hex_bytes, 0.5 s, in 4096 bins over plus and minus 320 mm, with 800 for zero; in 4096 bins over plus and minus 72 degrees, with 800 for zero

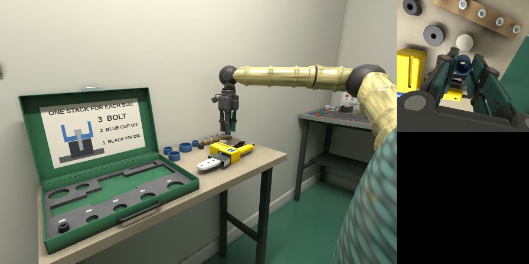R 130 249 919, 0 100 0, 79 0 61, 24. Base. Camera 1142, -1 28 96, 100 2 0

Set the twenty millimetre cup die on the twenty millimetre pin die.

7354BF7987F8802800FFF800800800
